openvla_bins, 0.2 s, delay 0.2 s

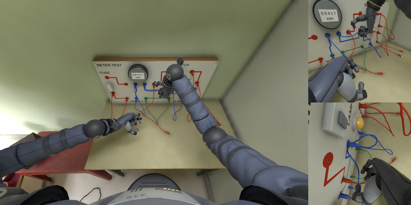R 19 -83 677, -68 -5 73, 58 58 58, 19, tips 17 25 106, 17 73 107, 6 43 74, -10 40 66, -22 39 60. L -75 128 599, 60 57 56, -24 80 -55, 17, tips 17 -24 107, 17 -69 108, 7 -43 74, -10 -40 66, -22 -39 60. Base. Head 0 52. Camera 695, 0 -62 -78

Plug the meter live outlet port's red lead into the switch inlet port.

141 154 107 130 119 132 45 128 128 128 128 128 128 128 128 128 128 128 128 128 128 128 156 136 148 127 133 138 45 128 128 128 128 128 128 128 128 128 128 128 128 128 128 128 128 128 128 128 128
